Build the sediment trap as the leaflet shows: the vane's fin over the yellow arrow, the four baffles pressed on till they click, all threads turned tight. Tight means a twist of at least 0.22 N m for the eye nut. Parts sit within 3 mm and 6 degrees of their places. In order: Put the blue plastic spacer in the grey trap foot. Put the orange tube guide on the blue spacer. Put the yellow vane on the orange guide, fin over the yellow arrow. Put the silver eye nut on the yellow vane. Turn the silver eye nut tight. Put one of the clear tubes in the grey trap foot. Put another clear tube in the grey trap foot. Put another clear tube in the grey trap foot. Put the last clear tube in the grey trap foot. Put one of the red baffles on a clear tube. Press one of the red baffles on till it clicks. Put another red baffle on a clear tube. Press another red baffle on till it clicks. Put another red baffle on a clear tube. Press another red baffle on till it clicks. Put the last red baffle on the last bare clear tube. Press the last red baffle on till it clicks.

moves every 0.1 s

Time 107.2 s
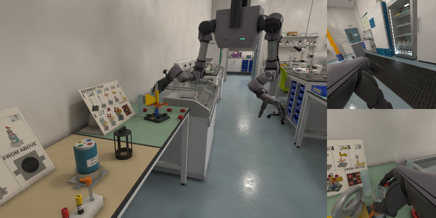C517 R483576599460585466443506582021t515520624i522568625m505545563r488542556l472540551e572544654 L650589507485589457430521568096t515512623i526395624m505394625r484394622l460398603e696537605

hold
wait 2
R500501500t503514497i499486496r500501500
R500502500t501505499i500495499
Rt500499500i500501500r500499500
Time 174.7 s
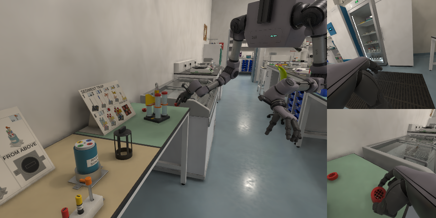C517 R525603624446584490491507599023t515519624i523570626m505545563r488542556l473539551e629539625 L624589442467589468469521593096t515512623i526395624m505394625r484394622l460398603e710537507

B480476531
B474469540
B470463547
B466457554
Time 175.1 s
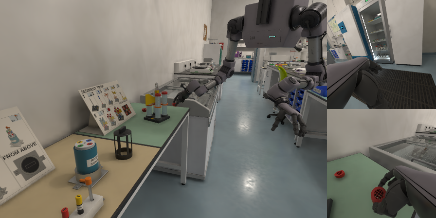C517 R521603625448584483480507598023t515519624i523570626m505545563r488543556l472539551e624539637 L641589456471589465458521588096t515512623i526395624m505394625r484394622l460398603e717537528

B462452560
B460449564
B458446569
B457444570
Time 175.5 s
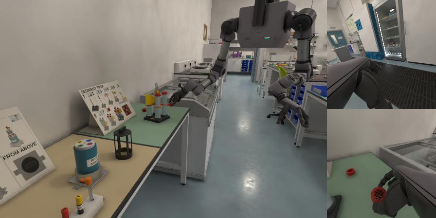C517 R513603625452584474461507592023t515519624i523570626m505545563r488543556l472539551e612539655 L663589481478589460442521579096t515512623i526395624m505394625r484394622l460398603e724537565

B455442573
B455442572
B456443572
B458446568
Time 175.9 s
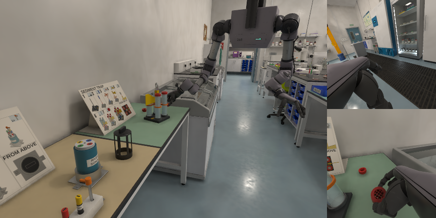C517 R504603624458584465443506582023t515519624i523570626m505545563r488543556l472539551e595539673 L681589514487589457427521565096t515512623i526395624m505394625r484394622l460398603e724537609

B460449564
Rt501514497m500500499l500501500 B462451561
B466456555
B470462548
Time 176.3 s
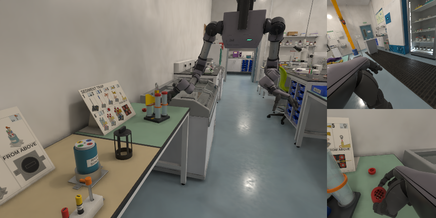C517 R498603620465584458430506571023t514519624i523570626m505545562r488543556l472540551e578539685 L690589543494589455417521552096t515512623i526395624m505394625r484394622l460398603e716537644

B475470539
B480476531
R501500499 B485483523
B491490514
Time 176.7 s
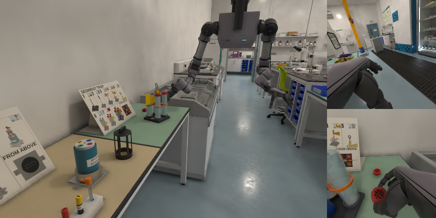C517 R495603618469584455424507565023t514519624i523570626m505545562r488543556l472540551e568539691 L693589557498589454413521545096t515512623i526395624m505394625r484394622l460398603e709537663

hold
hold
Rt504514498
hold
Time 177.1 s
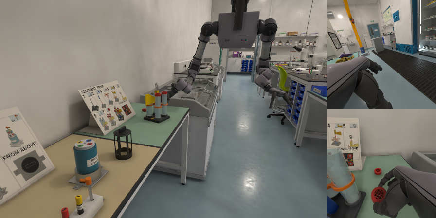C517 R495603618469584455424507565023t514519624i523570626m505545562r488543556l472540551e567539691 L694589558499589454413521544096t515512623i526395624m505394625r484394622l460398603e708537665

hold
hold
R496489499
R492477498
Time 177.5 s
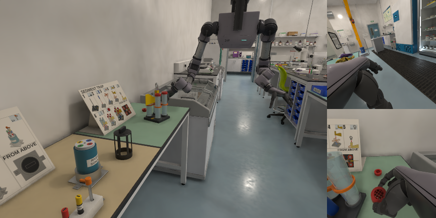C517 R494600618469584455424507565023t515519624i523570626m505545562r488543556l472540551e566539692 L694589558499589454413521544096t515512623i526395624m505394625r484394622l460398603e708537665

R486464499500500499500
R483456500
R485450498
R489448494
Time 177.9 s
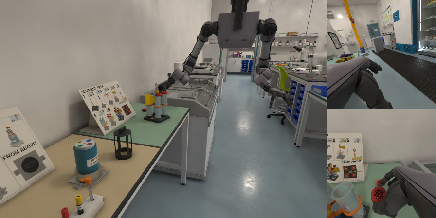C517 R488581617470584455424508565023t515519624i523570626m505545562r488543556l472540551e556533697 L693589558498589454413521544096t515512623i526395624m505394625r484394622l460398603e708537665

R492450484
R494458475
R493470465
R490484461
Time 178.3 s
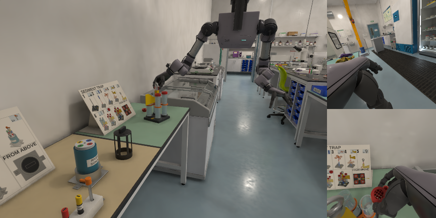C517 R485566606470584455424508564023t515519624i523570626m505545562r488543556l472540551e548532690 L693589558499589454413521544096t515512623i526395624m505394625r484394622l460398603e708537665

R492499470500500501500
R495507483
R498508494
R499504498
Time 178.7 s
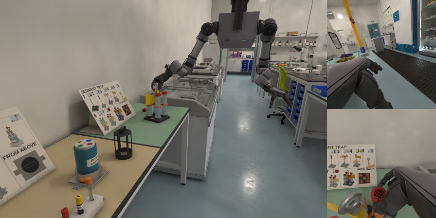C517 R483568599470584455424507564023t515519624i523570626m505545562r488543556l472540551e550536679 L694589558499589454413521544096t515512623i526395624m505394625r484394622l460398603e708537665

hold
hold
hold
R501501499500500499500
R501502499
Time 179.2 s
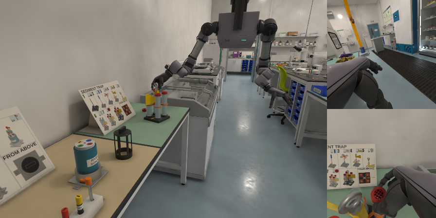C517 R483568599470584455424508564023t515519624i523570626m505545562r488543556l472540551e551536678 L693589558499589454413521544096t515512623i526395624m505394625r484394622l460398603e708537665

R501504499
R500505500
R500505500t501514497
R500505500
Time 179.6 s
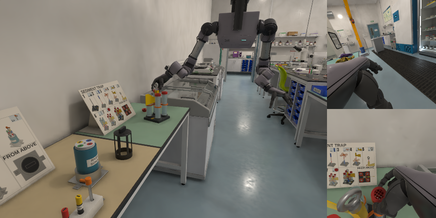C517 R483570599470584455424508564023t515519624i523570626m505545562r488543556l472540551e551537678 L693589558499589454413521544096t515512623i526395624m505394625r484394622l460398603e708537665

hold
hold
R500500500
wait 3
R501501500t502507499i500493498
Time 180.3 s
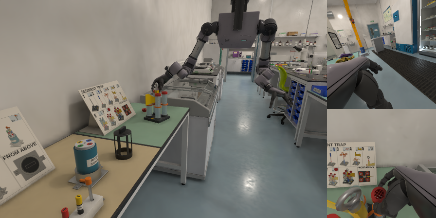C517 R483571599470584455424508564023t514519624i523570626m505545562r488543556l472540551e552537678 L693589558499589454413521544096t515512623i526395624m505394625r484394622l460398603e708537665

R501502499t500500501i500499500
Rt500499500i500501500
hold
Rt500500499i500501500
R501500500t500499500i500501500
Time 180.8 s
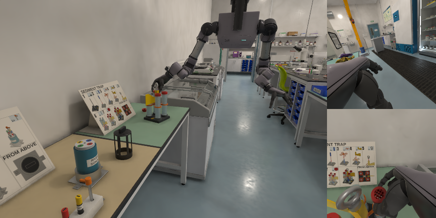C517 R483571599470584455424508564026t514517624i523572626m505545562r488543556l472540551e552537678 L693589558499589454413521544096t515512623i526395624m505394625r484394622l460398603e708537665

R500494500t500495500i500505500m500500501
R500489500t501501501i500499500m500499512r500497510l501497509
R499489500t501506501i500499500
R500495500t501511500i500499500
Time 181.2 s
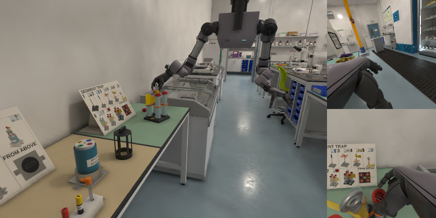C517 R483568599470584455424508564024t514519625i523573626m505543573r489540565l473537559e551537678 L693589558499589454413521544096t515512623i526395624m505394625r484394622l460398603e708537665

R500498500t501502500i500497500
Rt501506498i499491498m500500499r500500499l500500499
Rt500501500i500498500m500500501r500500501l500501500
Rt500504500i500497500m500500501
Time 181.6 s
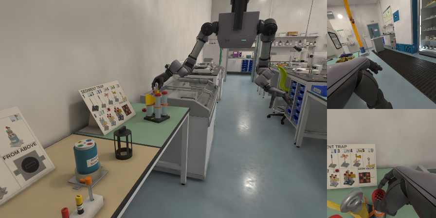C517 R483568599470584455424508564016t515525624i522568625m505544574r489540566l473538559e551536678 L693589558499589454413521544096t515512623i526395624m505394625r484394622l460398603e708537665

Ri500497501m500500501r500500501l500500501
R500501500t500501500i500498500
R500505500t500506499i499494499m500500499r500500499l500500499
R500509500t500501500i500499500l500500499
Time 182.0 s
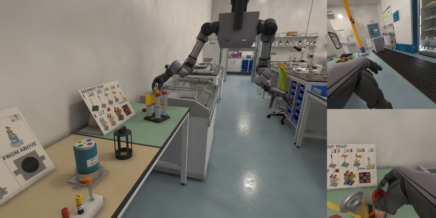C517 R483568599470584455424507564013t515527624i522566626m505544574r489540566l473538559e551537678 L693589558499589454413521544096t515512623i526395624m505394625r484394622l460398603e708537665

R501513500501500499500t500502500i500497500
R502517501t500507499i499492498m500500498r500500499l500500499
R503517501t500513497i499487496m500500497r500500497l500500497
R503515501t500514496i499486495
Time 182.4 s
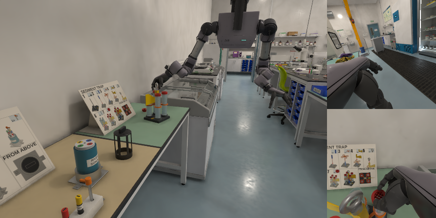C517 R483569598469583454424507564013t517526624i522565625m505544572r489540564l473538557e552537678 L693589558498589454413521544096t515512623i526395624m505394625r484394622l460398603e708537665

R504507501t499508498i500493498m500500499r500500499l500500499
R504500501t498497500i500504500m500500502r500500502l500500502
R503498500t498490500i501512500m500500503r500500503l500500503
Rt498487500i501513500l500500503
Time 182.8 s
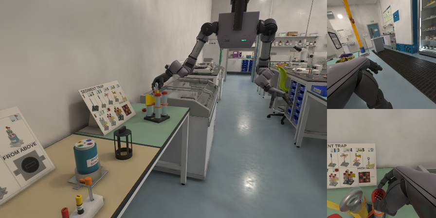C517 R484568599471585456424507565021t515521624i523572625m505544573r489540565l473538558e551537678 L694589558499589454413521544096t515512623i526395624m505394625r484394622l460398603e708537665

Rt499488500
Rt500495500
Rt500499500i500501500
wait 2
R499501500
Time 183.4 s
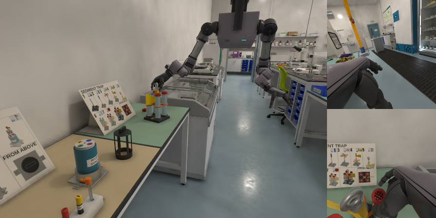C517 R484568599471585456424508564032t515514624i523578625m505544574r489540566l473538560e551537677 L694589558499589454413521544096t515512623i526395624m505394625r484394622l460398603e708537665

R499506500
R500512500
R501511500
R501506500
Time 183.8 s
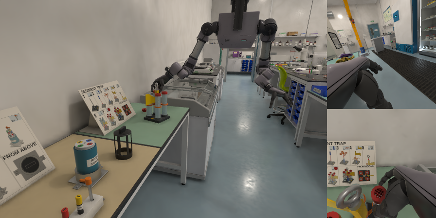C517 R484572599471585455424508564032t515514624i523578625m505544574r489540566l473538560e552537677 L694589558499589454413521544096t515512623i526395624m505394625r484394622l460398603e708537665

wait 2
Rt500502500i500499500
Rt500505500i499496500
Rt500505500
Rt500504500i499496500
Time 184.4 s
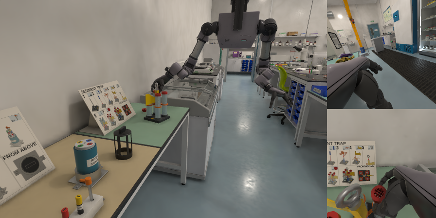C517 R484572599471585456424508564027t515518624i523575625m505544574r489540566l473538560e552537677 L693589558499589454413521544096t515512623i526395624m505394625r484394622l460398603e708537665

Rt500504500i499496500
hold
Rt500499500i500500501
Rt501505499i500495499m500500499r500500499l500500499
Rt501510498i499490498m500500497r500500497l500500497
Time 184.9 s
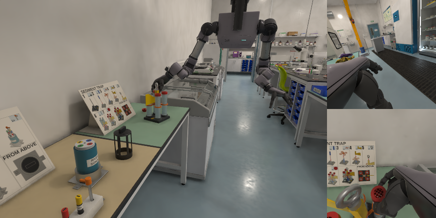C517 R484572599471585456424508565023t515520624i523573626m505544574r489540565l473538559e552537677 L693589558499589454413521544096t515512623i526395624m505394625r484394622l460398603e708537665

Rt501514498i499486497
Rt501513498i499488497m500500497r500500497
R500498500t502514498i499486497m500500497r500500497l500500498
R500495500m500500497l500500498
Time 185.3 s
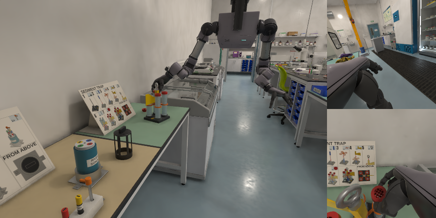C517 R484572599471585456424508565022t514521624i523572625m505544569r489540561l473538556e552537677 L694589558499589454413521544096t515512623i526395624m505394625r484394622l460398603e708537665

R500493500m500500497r500500497l500500498
R499493500t502514497m500500497r500501497l500500498
R500496500
R500498500m500500497r500501498l500501498
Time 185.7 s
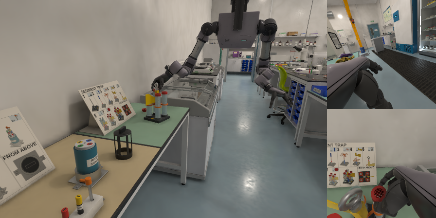C517 R484569599471585455424508564021t514522624i523572626m505544566r488541558l473538554e551537677 L693589558499589454413521544096t515512623i526395624m505394625r484394622l460398603e708537665

hold
Rm500500497r500501498l500501498
hold
R500503500
R500506500m500501499r500501499l500501499
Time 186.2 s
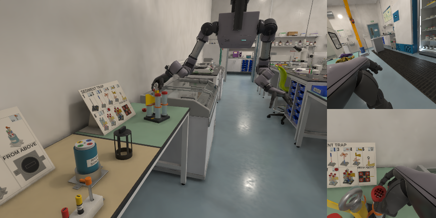C517 R484570599471585455424508564021t514522624i523572626m505544563r488542556l473539552e551537677 L694589558499589454413521544096t515512623i526395624m505394625r484394622l460398603e708537665

R500507500
R500505500t502510498i499489498m500501500
Rt501503499i500496499m500499500
R500501500t500499500i500501500r500499501l500499501
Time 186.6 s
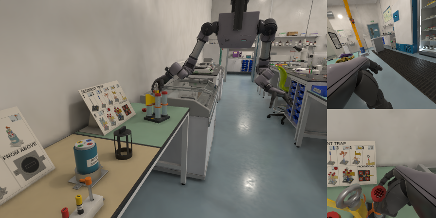C517 R484572599471585455424508564023t514521624i523573626m505545562r488543555l472540551e552537677 L694589558499589454413521544096t515512623i526395624m505394625r484394622l460398603e708537665

Rm500499500
Ri500501500
Rt500499500i500501500
Rt500497500i500503500
Rt501493500i501507500m500500504r500499503l500499502
Rm500499506r500499505l500499505
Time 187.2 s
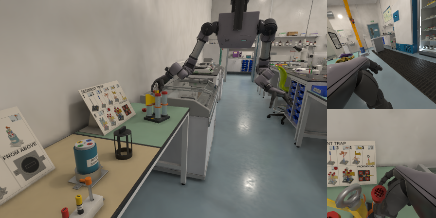C517 R484572599471585456424508564031t514516624i523579626m505544564r488541558l473538553e552537677 L694589558499589454413521544096t515512623i526395624m505394625r484394622l460398603e708537665

Ri500503500m500498507r500498506
R500500501m500500506r500499506l500500505
R502493504m500501506l500500503
R505485508t501499500r500500503
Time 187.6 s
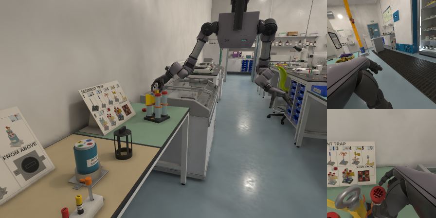C517 R484570600471585455424507565034t514513624i524580626m505543573r489540565l473538559e552537678 L694589558499589454413521544096t515512623i526395624m505394625r484394622l460398603e708537665

R506485515t500496500i500503500
R505492521500500500500t500496500l500500501
R501505531500500501500
R498518538
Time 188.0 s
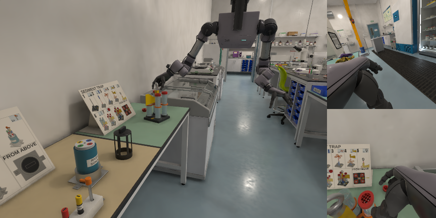C517 R486569610470584455424507565039t515509624i524583626m505544574r489540566l473538560e549533689 L693589558499589454413521544096t515512623i526395624m505394625r484394622l460398603e708537665

R492529540499500501500
R486534534
R479539527
R475540521500500501500
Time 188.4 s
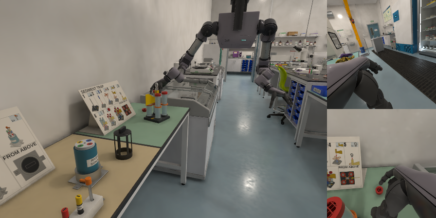C517 R479584623469584455424507564039t515509624i524583626m505544574r489540566l473538560e546527701 L694589558499589454413521544096t515512623i526395624m505394625r484394622l460398603e708537665

R473539519
R473538519500500501500
R474534521
R476532524499500501500
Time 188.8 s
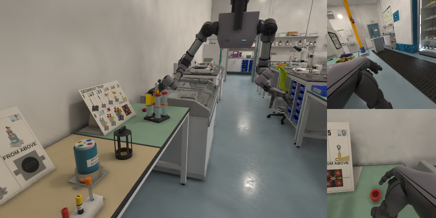C517 R468599631468583454424506564039t515509624i524583626m505544574r489540566l473538560e546528699 L693589558499589454413521544096t515512623i526395624m505394625r484394622l460398603e708537665

R481525519499500502500
R486521513
R493513504
R497506501
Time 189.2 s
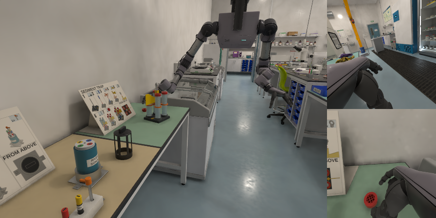C517 R463606636467582454424505564039t515509624i524583626m505544574r489540566l473538560e546529696 L694589558499589454413521544096t515512623i526395624m505394625r484394622l460398603e708537665

hold
hold
R500500500
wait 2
R498507495
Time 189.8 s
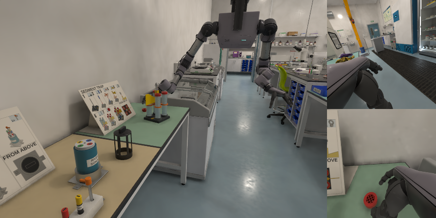C517 R462607636467582454424505564039t515509624i524583626m505544574r489540566l473538560e546529696 L693589558499589454413521544096t515512623i526395624m505394625r484394622l460398603e708537665

R495515490t501503500i500498500
R494519486t500506500i499495500
R493520487
R494516491i500495500
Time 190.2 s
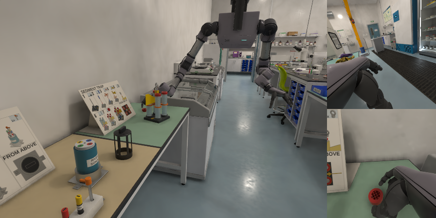C517 R460614632467582454424505564033t515514624i523579626m505544574r489540566l473538560e547533685 L694589558499589454413521544096t515512623i526395624m505394625r484394622l460398603e708537665

R496511494t500503500i499495500
Ri499495500
Rt500503500i499495500
Rt500504500i499495500
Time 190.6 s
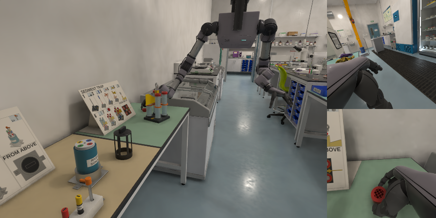C517 R459616630467582454424505564027t515516624i523574626m505544574r489540566l473538560e547534680 L693589558499589454413521544096t515512623i526395624m505394625r484394622l460398603e708537665

Rt500504500i499494500
Rt500504500i500497500
R500501500i500495499l500500499
Rt501510498i499490497m500500497r500501498l500500497
Rt502515498i499485496r500500497
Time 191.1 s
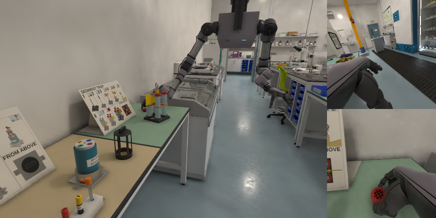C517 R459617630467582454424505564024t515518624i523570626m505544573r489540565l473538559e547534680 L693589558499589454413521544096t515512623i526395624m505394625r484394622l460398603e708537665

R500498500i499486496m500500497
R499489499500498500500t502515497i499485496m500500497r500500497l500500498
R498479497500494501500m500500497r500500497l500500498
R494469489500489501500t502515497m500500497l500500498
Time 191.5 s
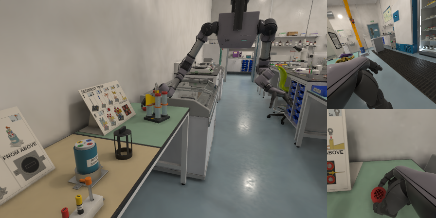C517 R459612629468582453422505562023t514519624i523570625m505544569r489540561l473538556e546533684 L694589558499589454413521544096t515512623i526395624m505394625r484394622l460398603e708537665

R491463481499484500500m500500497r500500497l500500498
R487462472499481500500
R486464468499480500500m500500497r500501497l500501498
R488465464499481500500
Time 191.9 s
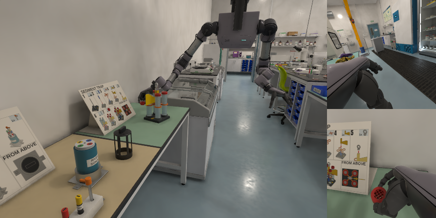C517 R455598619481582446409505540022t514519624i523570625m505544566r489540558l473538554e539527690 L693589558499589454413521544096t515512623i526395624m505394625r484394622l460398603e708537665

R489462463499480500500
R493461464499481500500m500501498r500501499l500501498
R498459463499480500500
R508460464500481500500
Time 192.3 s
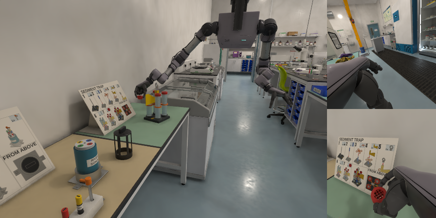C517 R452582603496581441401506514023t514519624i523570625m505545563r488542557l472539551e530520689 L693589558499589454413521544096t515512623i526395624m505394625r484394622l460398603e708537665

R516461465500481499500t504515497r500501499l500501499
R524465466500480499500
R527471468500481499500
R528481472500481499500
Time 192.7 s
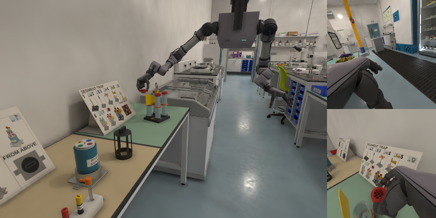C517 R462567589513581443401506486023t515519624i523570625m505545563r488543556l472540550e524514689 L693589558499589454413521544096t515512623i526395624m505394625r484394622l460398603e708537665

R524491477500483499500
R515503486500487500500
R508510492500491500500
R503509498
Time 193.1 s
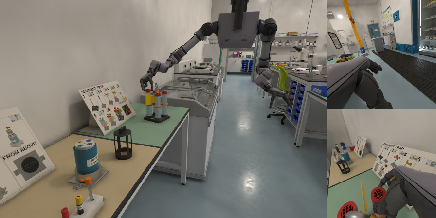C517 R470567583524581447406507467023t515519624i523570625m505545563r488543556l472540550e524515686 L694589558499589454413521544096t515512623i526395624m505394625r484394622l460398603e708537665

R500504500
hold
R500501500
hold
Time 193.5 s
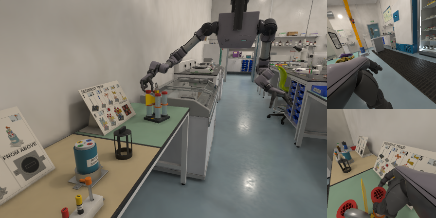C517 R470568583525581447406507466023t515519624i523570625m505545563r488543556l472540550e525516686 L693589558499589454413521544096t515512623i526395624m505394625r484394622l460398603e708537665

hold
hold
R501501499502499499500
R502502498
R502503498502500499500
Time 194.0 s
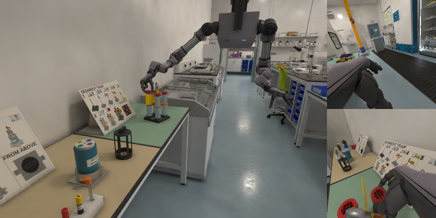C517 R470568582526582448406508466023t515519624i523570625m505545563r488543556l472540550e525516685 L693589558499589454413521544096t515512623i526395624m505394625r484394622l460398603e708537665

R501505500
R500506500
R499505500
Rt502515497
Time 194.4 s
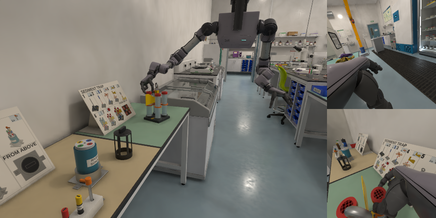C517 R470571582526582449406509466023t515519624i523570625m505545563r488543556l472540550e526518684 L694589558499589454413521544096t515512623i526395624m505394625r484394622l460398603e708537665

R500501500
hold
hold
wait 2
R501501501t501507499i499493498
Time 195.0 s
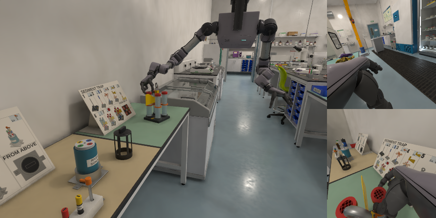C517 R470571582526582449406509466023t514519624i523570625m505545563r488543556l472540550e526518684 L693589558499589454413521544096t515512623i526395624m505394625r484394622l460398603e708537665

R502502502t501500500i500499500
Rt500499500i500501500
hold
Rt500499500i500501500
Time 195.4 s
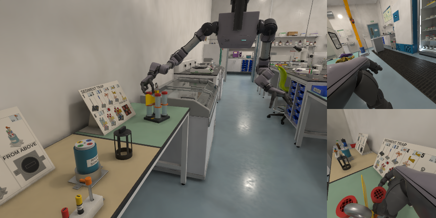C517 R471571582526582449406509466026t514518624i523572626m505545563r488543556l472540550e526518684 L693589558499589454413521544096t515512623i526395624m505394625r484394622l460398603e708537665

R500500500t500499500
R500494500t500495500i500504500
R500489500t501502500i500501500m500499511r500497510l501497509
R500490500t501507500i500499500
